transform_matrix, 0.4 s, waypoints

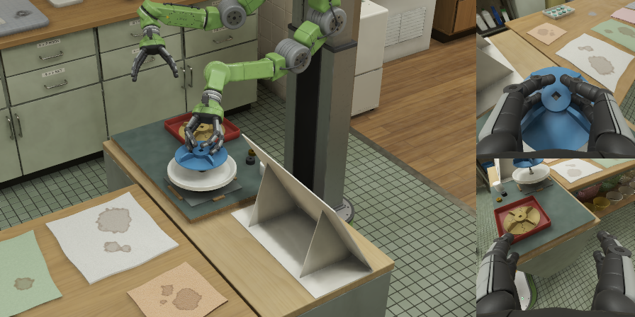R 516 -147 155, 36 72 -59, 88 -48 -5, 126, tips 18 -74 147, 18 74 147, -18 74 147, -18 -74 147. L 636 358 158, 61 57 -55, 69 -73 0, 6, tips 18 14 143, 18 -8 142, -18 -30 146, -18 32 146. Base. Camera 1585 1968 1353, -47 -69 -55, -83 56 0
right matrix: 0.317 0.878 0.358 0.516 0.498 -0.476 0.725 -0.147 0.807 -0.051 -0.588 0.155; gripper: 0.126; thumb: 0.018 -0.074 0.147; index: 0.018 0.074 0.147; middle: -0.018 0.074 0.147; ring: -0.018 -0.074 0.147
left matrix: 0.400 0.688 0.606 0.636 0.380 -0.726 0.573 0.358 0.834 0.001 -0.552 0.158; gripper: 0.006; thumb: 0.018 0.014 0.143; index: 0.018 -0.008 0.142; middle: -0.018 -0.030 0.146; ring: -0.018 0.032 0.146
base: 0.000 0.000 0.000

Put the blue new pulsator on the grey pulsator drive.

right matrix: 0.316 0.878 0.359 0.516 0.498 -0.476 0.725 -0.147 0.807 -0.050 -0.588 0.155
left matrix: 0.408 0.675 0.615 0.636 0.373 -0.738 0.562 0.358 0.833 0.000 -0.553 0.145; thumb: 0.018 0.013 0.142; middle: -0.018 -0.011 0.141; ring: -0.018 0.015 0.142
